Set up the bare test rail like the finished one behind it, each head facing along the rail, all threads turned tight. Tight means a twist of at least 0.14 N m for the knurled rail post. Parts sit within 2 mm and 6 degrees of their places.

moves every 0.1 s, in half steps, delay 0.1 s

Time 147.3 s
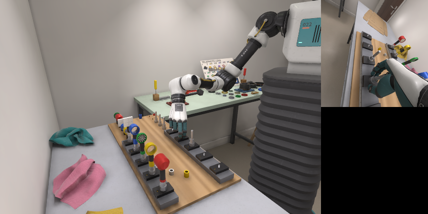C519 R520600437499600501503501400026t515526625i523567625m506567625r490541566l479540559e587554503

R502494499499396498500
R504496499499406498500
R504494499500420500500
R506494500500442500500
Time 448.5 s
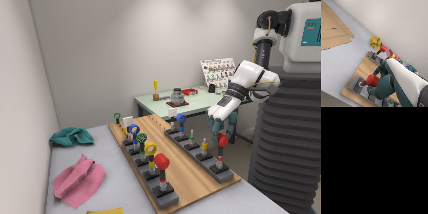C519 R546577383500600500411500455020t516522624i515569625m507545563r490543556l478542551e610557456

R503508501
R503508503
R503506503
hold
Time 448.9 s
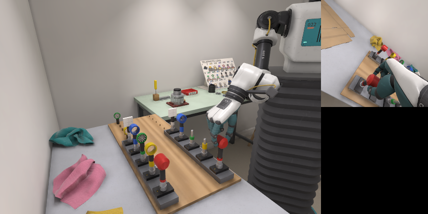C519 R546579383500600500411500455020t515522624i515569625m507545563r490543556l478542551e610558457

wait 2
Rt500508498i501492498
Rt500501500i500499500
Rt500498500i500502500
R503498501t500496500i500504500
Rt500491500i500509500m500499502r500499502l500499501
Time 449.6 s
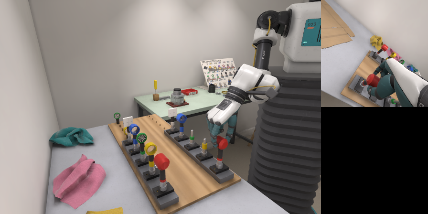C519 R546580383500600500411501455022t515521624i515571626m507545563r490543556l478542551e610558457

Rt500489500i500512500m500499506r500498504l500499503
Rt500492500i500509500r500497505l501498506
Ri500504500m499500506r500499506l500499504
Rm499500506
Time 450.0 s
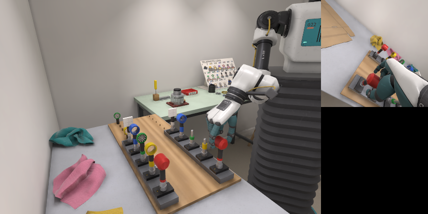C519 R546580383500600500411501455035t515512624i515581626m507544567r490541558l478541552e610558457

Rr500501504l500500502
Rr500500502
Rr500500502
R503494501l501500502
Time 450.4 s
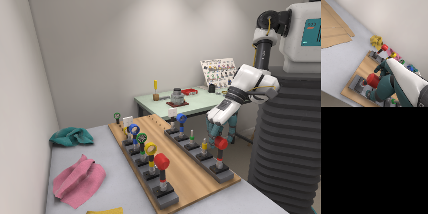C519 R546580383500600500411500455039t515510624i515583626m506544574r490541565l478540557e610558457

R503488501r500499501
R503472501
R503450501l500499501
R496440508500496500500
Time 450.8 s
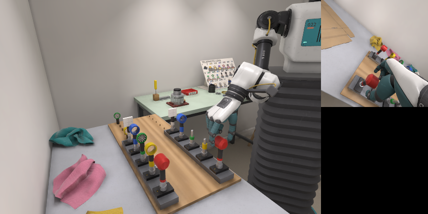C519 R546577383500600500411500455039t515510624i515583626m506544574r490540566l479540559e610558457

R485450522500492500500
R468470541500486500500
R453488559500480500500
R450494562500478500500
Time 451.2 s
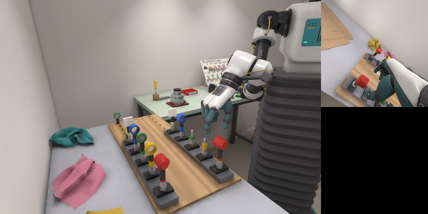C519 R542569388500600500414500449039t515510624i515583626m506544574r490540566l478539559e604557458

R462496549500482500500
R480494528500490500500
hold
R503496501
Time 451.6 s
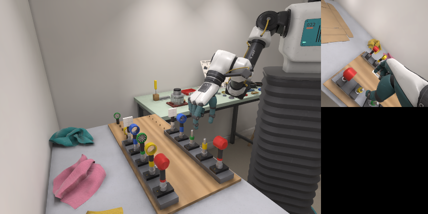C519 R535569397500600500420500440039t515510624i515583626m506544574r490540566l478539559e593557471

hold
hold
hold
hold
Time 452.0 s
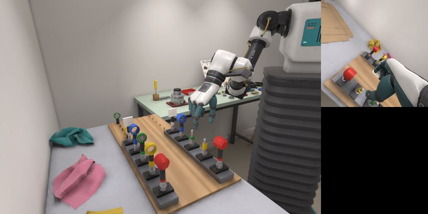C519 R535569397500600500420500440039t515510624i515583626m506544574r490540566l478539559e592557471

hold
R501498502
hold
hold
hold
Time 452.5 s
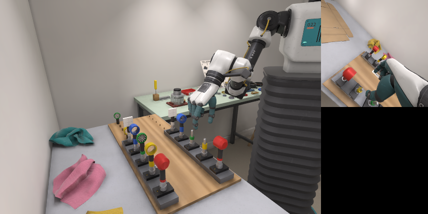C519 R534569397500600500420500440039t515510624i515583626m506544574r490540566l478539559e592557472

B501498497
B505489488
R503496501 B511476473
B516462459
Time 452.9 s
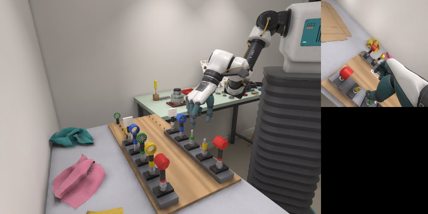C519 R531568400500600500418500442039t515510624i515583626m506544574r490540566l478539559e590557473

B520451447
B523443440
B524440436
B523441436
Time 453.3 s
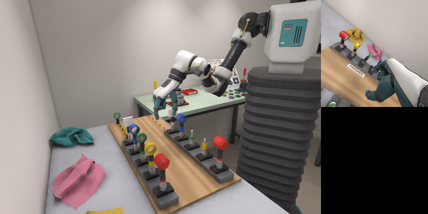C519 R497569424500600500411501455039t515510624i515583626m506544574r490540566l478539559e570557485

B521447442
B518456451
B513467464
R509494495501498502500 B507482479
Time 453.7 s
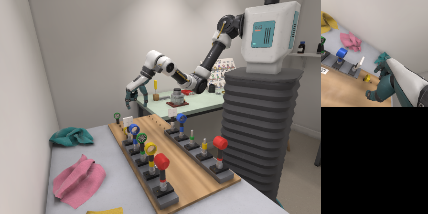C519 R468569454501600500405501470039t515510624i515583626m506544574r490540566l478539559e549557503

hold
hold
hold
hold
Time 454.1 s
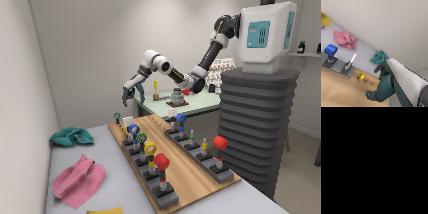C519 R466568458500600500404500471039t515510624i515583626m506544574r490540566l478539559e546557507

hold
hold
hold
hold
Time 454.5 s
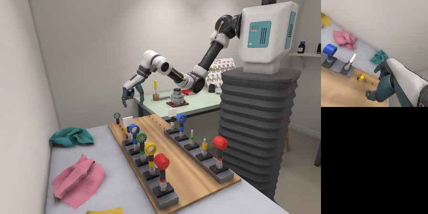C519 R465569458500600500404500471039t515510624i515583626m506544574r490540566l478539559e545557508

hold
R498496507
R488496519500498500500
R473498537500496500500
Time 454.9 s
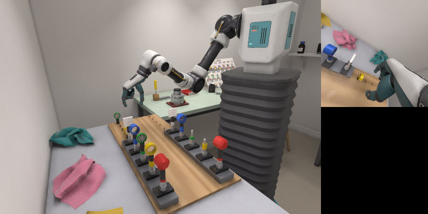C519 R465569458500600500404500471039t515510624i515583626m506544574r490540566l478539559e545557508

R460498554498494501500
R444504575498490501500
R432512590500488500500
R423530601501488502500
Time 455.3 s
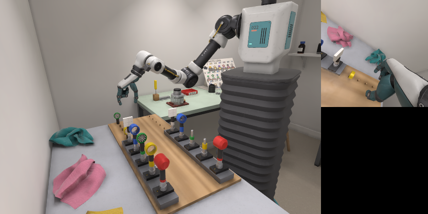C519 R455570470500600500406500466039t515510624i515583626m506544574r490540566l478539559e539552522

R422548604501488502500
R430562595498488501500
R438564581498490501500
R454556561501494502500
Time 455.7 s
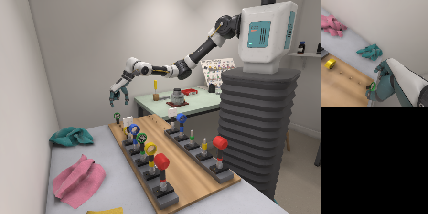C519 R440580490500600500409500458038t515510624i515583626m506544574r490540566l478539559e532543538

R470540540501496502500
R486522520
R493508511501498502500
R499502503
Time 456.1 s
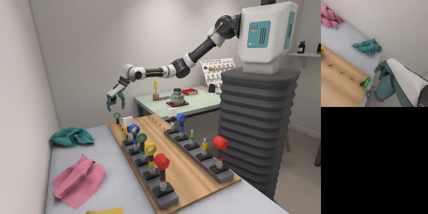C519 R434588498500600500410500456038t515510624i515583626m506544574r490540566l478539559e530541539

hold
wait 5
R504496499
hold
hold
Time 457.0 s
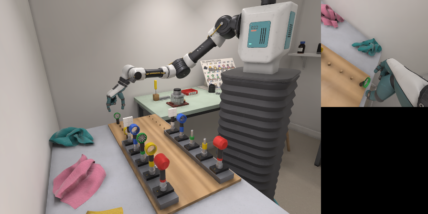C519 R433589498499600500410500455038t515510624i515583626m506544574r490540566l478539559e530541538

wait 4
R504504499t500505500i500495500
R503514497
R504530494t500505500
R502538495t500504500i500495500
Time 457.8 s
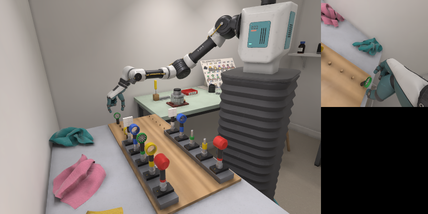C519 R434591498500600500410500456033t515514624i515579626m506544574r490540566l478539559e530541538

R503536497t500504500i500495500
R502522499i500495500
R502508499t500504500i500494500
Rt500504500i500494500
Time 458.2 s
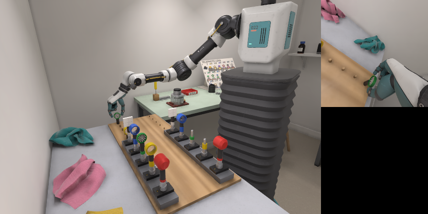C519 R433598497500600500410500455026t515518624i515574626m506544574r490540566l478539559e531544534

Rt500504500i500494500
Rt500504500i500494500
Ri500495499
Rt500509498i501491497m500500498r500501498l501501498
Rt501514497i502486496m500500497r500500497
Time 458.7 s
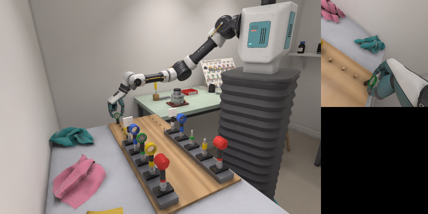C519 R433598497499600500410500455022t515520625i515570626m506544574r490540566l478539559e531544534

Rt501515497l501501497
Rt501516497i501486497m500500497r500500497
Rt501515497m500500497r500500497l500500498
Rm500500497l500500498
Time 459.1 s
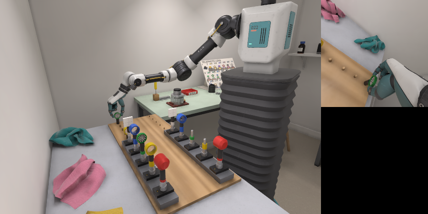C519 R434598497500600500410500456020t515521624i516568625m506544571r490540563l479540557e531544534

R504490499m500500497r500500497l500500498
R504478499
R504458501m500500497r500501497l500501498
R506434500
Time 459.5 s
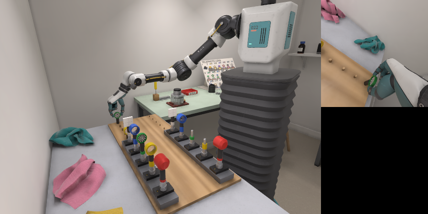C519 R434597497499600500410500455020t515521624i515568625m506544567r490540560l479540554e531543535

R520428495500504500500m500500497r500501498l500501498
R540440488500508500500
R569462480500514500500
R594480471500518500500m500501499r500501499l500501499
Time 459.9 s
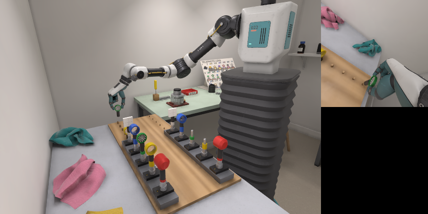C519 R437585496499600500409499458020t515521624i515568625m506544564r490541557l478541552e532541542

R607494467499520498500
R605498467499520498500
R582498475499516498500r499501499
R557498482500512500500
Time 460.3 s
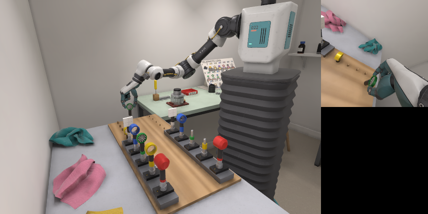C519 R456583490499600500405499470021t515521624i515568625m506545563r490542556l478542551e541545550

R530498489
R513500493
R503498497499500498500
hold
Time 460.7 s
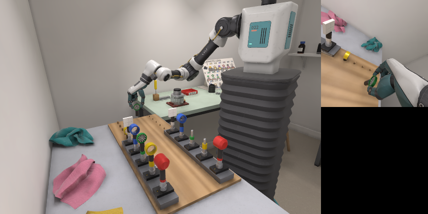C519 R464583488499600500403499475021t515521624i515568625m506545563r490542556l478542551e545548550

hold
hold
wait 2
R499496498
hold
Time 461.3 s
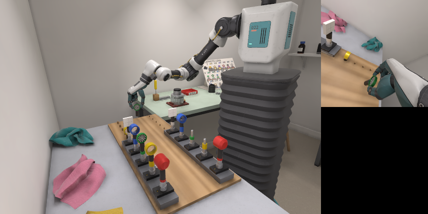C519 R464583488500600500403500475021t515521624i515568625m506545563r489542556l478542551e545548550

hold
hold
R502498499 B500501501
B499507509
B496519525
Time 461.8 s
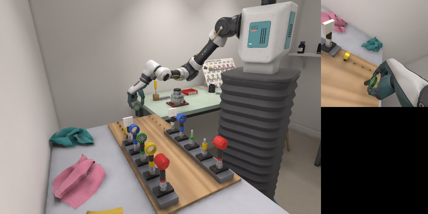C519 R464583488500600500403500475021t515521624i515568625m506545563r489542556l478542551e545548550

B493533543
B490544558
Rt500515497r500501500 B488552567
B488554570
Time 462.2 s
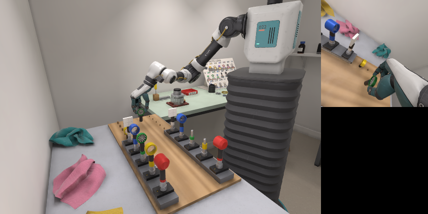C519 R474583465500600499406500465021t515521624i515568625m506545563r489542556l478542551e549549535

B488552568
B490544559
R494500506500500500500 B492533544
R494500506 B496520527
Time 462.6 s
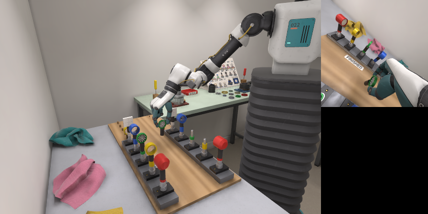C519 R501582426500600500414500448021t514521624i515568625m506545563r490543556l478542551e560548510

hold
hold
hold
hold
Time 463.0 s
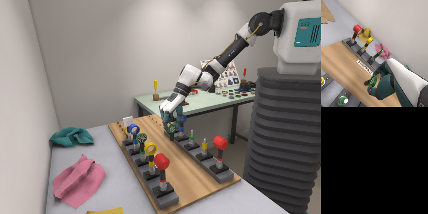C519 R508583418500600500417500444021t514521624i515568625m506545563r490543556l478542551e563548504

hold
hold
hold
hold
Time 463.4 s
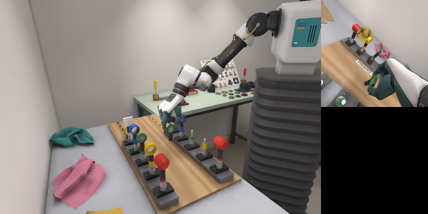C519 R507583418500600500417500444021t514521624i515568625m506545563r490543556l478542551e563548504

hold
R502490499
R508478499
R521460499500504500500
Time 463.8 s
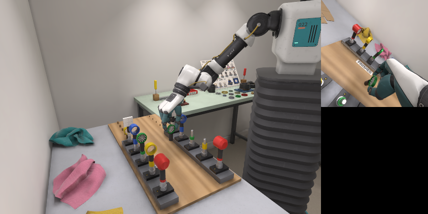C519 R507583418500600500417500444021t514521624i515568625m506545563r490543556l478542551e563548504

R534446499500506500500
R554442498500510500500
R570450499502512499500
R576464499501512497500
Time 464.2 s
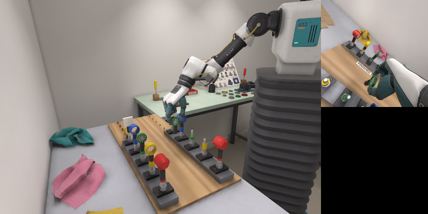C519 R512575418500600500416499447021t514521624i515568625m506545563r490543556l478542551e562547505

R569478497500512500500
R550494497500508500500
R533502497502506499500
R516504498
